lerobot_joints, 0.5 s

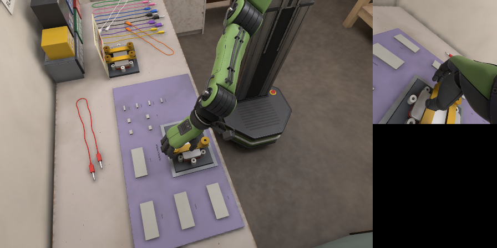R joints 36 42 43 -68 64, 508 -650 74, 1 0 -100, 8 -100 0, 48, tips 15 16 124, 21 77 125, 5 81 126, -12 82 122. Torso joints 804. Base. Camera 789 -712 728, -49 13 -86, 25 97 1
{"j1.pos": 35.7, "j2.pos": 41.5, "j3.pos": 43.4, "j4.pos": -68.1, "j5.pos": 64.1, "grip.pos": 50, "thumb_x.pos": 14.6, "thumb_y.pos": 16.2, "thumb_z.pos": 124.3, "index_x.pos": 20.8, "index_y.pos": 77.1, "index_z.pos": 125.2, "middle_x.pos": 4.6, "middle_y.pos": 81.1, "middle_z.pos": 125.6, "ring_x.pos": -12.2, "ring_y.pos": 81.7, "ring_z.pos": 121.9, "t1.pos": 803.8, "forward.pos": 0.0, "left.pos": 0.0, "turn_left.pos": 0.0}

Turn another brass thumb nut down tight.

{"j1.pos": 36.6, "j2.pos": 43.1, "j3.pos": 38.9, "j4.pos": -65.6, "j5.pos": 62.3, "grip.pos": 47, "thumb_x.pos": 15.1, "thumb_y.pos": 16.3, "thumb_z.pos": 124.4, "index_x.pos": 20.7, "index_y.pos": 77.5, "index_z.pos": 124.9, "middle_x.pos": 3.8, "middle_y.pos": 76.8, "middle_z.pos": 125.1, "ring_x.pos": -12.4, "ring_y.pos": 76.7, "ring_z.pos": 121.5, "t1.pos": 803.9, "forward.pos": 0.0, "left.pos": 0.0, "turn_left.pos": 0.0}
